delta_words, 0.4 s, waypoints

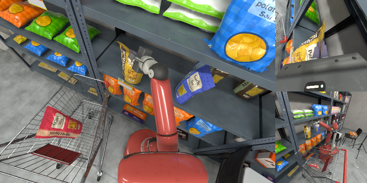R 22 482 483, -45 38 81, 25 -82 52, 2. Camera 1594, 9 87 48, 99 -10 0

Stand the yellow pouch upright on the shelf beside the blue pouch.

R right 87 down 5 away 20 tipaway 4 ccw 1 tipright 3 close 2
